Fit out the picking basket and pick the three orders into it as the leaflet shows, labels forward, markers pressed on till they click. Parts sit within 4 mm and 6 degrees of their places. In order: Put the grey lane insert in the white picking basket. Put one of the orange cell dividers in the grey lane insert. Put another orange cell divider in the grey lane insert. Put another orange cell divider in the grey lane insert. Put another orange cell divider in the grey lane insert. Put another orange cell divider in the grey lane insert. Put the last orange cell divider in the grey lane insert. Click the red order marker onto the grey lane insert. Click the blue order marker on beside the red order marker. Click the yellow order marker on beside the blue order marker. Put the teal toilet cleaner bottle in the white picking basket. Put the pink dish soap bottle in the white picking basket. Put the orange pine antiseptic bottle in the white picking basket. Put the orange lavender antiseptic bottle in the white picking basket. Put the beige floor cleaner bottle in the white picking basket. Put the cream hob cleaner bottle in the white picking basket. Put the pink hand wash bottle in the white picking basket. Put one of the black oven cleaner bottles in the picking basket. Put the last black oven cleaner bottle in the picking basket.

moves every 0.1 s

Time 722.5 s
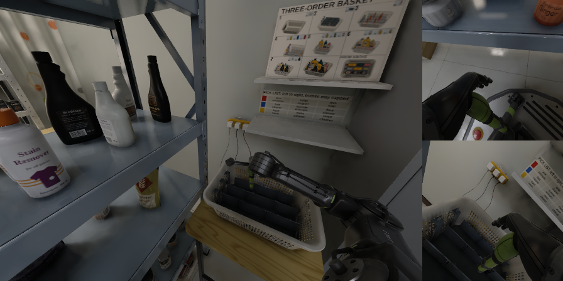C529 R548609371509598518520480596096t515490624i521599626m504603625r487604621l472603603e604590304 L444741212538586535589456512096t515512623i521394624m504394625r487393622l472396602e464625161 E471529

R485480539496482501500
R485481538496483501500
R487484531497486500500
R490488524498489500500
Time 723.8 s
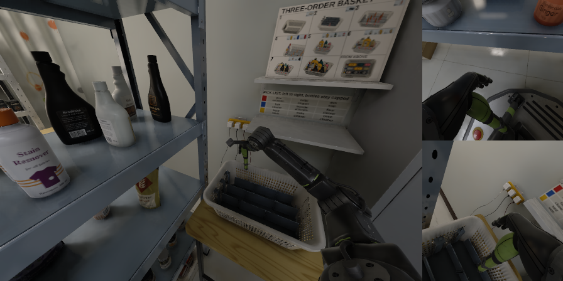C529 R541601388503599514494486599096t515490624i521599626m504603625r487604621l472603603e595589313 L444741212538586535589456512096t515512623i521394624m504394625r487393622l472396602e464625161 E471529

hold
R499500500 B498501500
B492504502
B484508504
R499497497 B474512506
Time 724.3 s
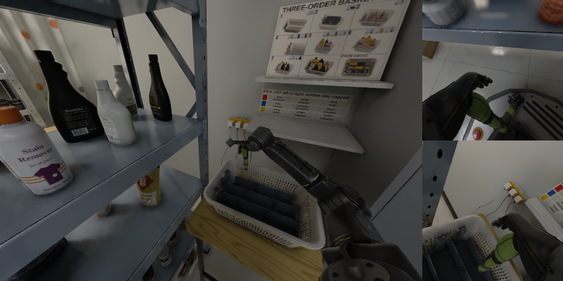C529 R541602387503599513494487599096t515490624i521599626m504603625r487604621l472603603e595588312 L444741211538586535589456513096t515512623i521394624m504394625r487393622l472396602e464625159 E471529

B465516508
B458519511
B452522512
B447525513
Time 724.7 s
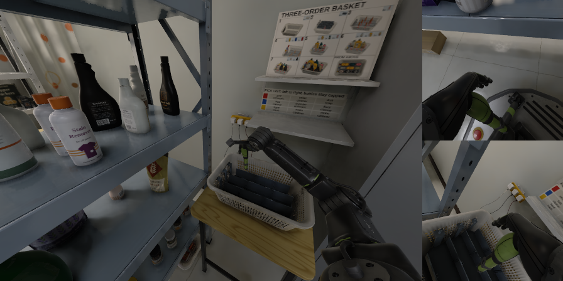C529 R541601388503599514494487599096t515490624i521599626m504603625r487604621l472603603e595588313 L444741212538586535589456512096t515512623i521394624m504394625r487393622l472396602e464625160 E471529

B443527514
B440528515
B439528514
B440528514
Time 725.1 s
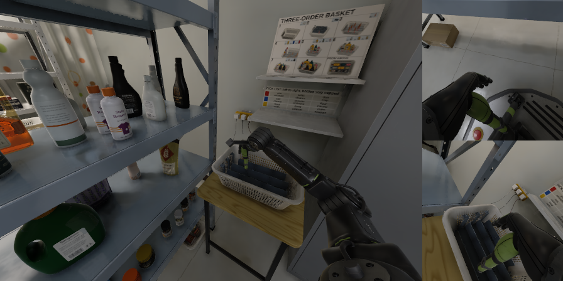C529 R541601388503599514494486599096t515490624i521599626m504603625r487604621l472603603e595589314 L445741212538586535589456512096t515512623i521394624m504394625r487393622l472396602e464625161 E471529

B442527514
B445525514
B451523512
B456521511
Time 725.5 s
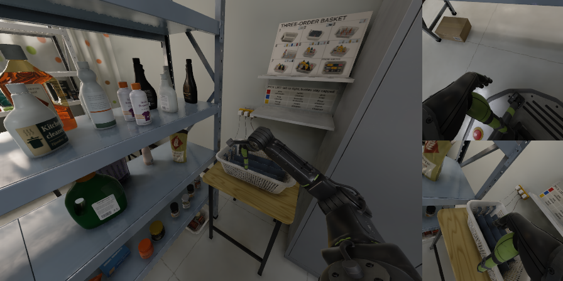C529 R541601388503599514494486599096t515490624i521599626m504603625r487604621l472603603e595589314 L444741213538586535589456512096t515512623i521394624m504394625r487393622l472396602e464625161 E471529

B463517509
B471513507
B480510505
B489505503
